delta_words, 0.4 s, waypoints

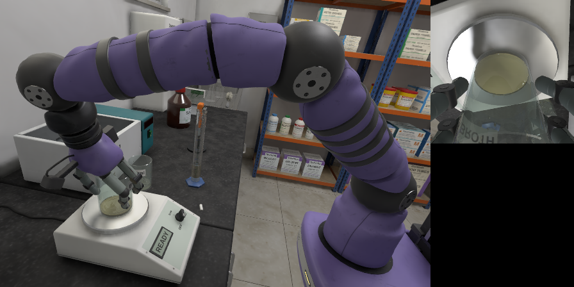R -175 314 409, 15 93 34, -91 0 41, 63, tips 19 -39 147, 18 40 147, -18 35 147, -18 -37 146. Camera 448, 5 41 91, 99 -11 0

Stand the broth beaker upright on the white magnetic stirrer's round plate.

R right 0 open 37t499482500i500518500m500523500r500479500
